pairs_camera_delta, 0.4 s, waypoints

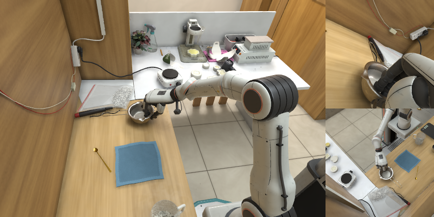R -65 38 1066, -25 65 72, -90 -43 7, 0, tips 21 55 176, 34 75 178, 9 76 178, -14 58 84, -30 58 76. Camera 809, 5 -72 -69

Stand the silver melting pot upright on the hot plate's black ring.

position x=+4 y=-42 z=-37 rotation rx=+0.5 ry=-0.2 rz=-0.5 grip=+1 thumb thumb_x=+3 thumb_y=+28 thumb_z=-11 index index_x=-3 index_y=-13 index_z=-6 middle middle_x=-1 middle_y=-14 middle_z=-7 ring ring_x=-1 ring_y=+1 ring_z=-3 little little_x=+0 little_y=+1 little_z=-3
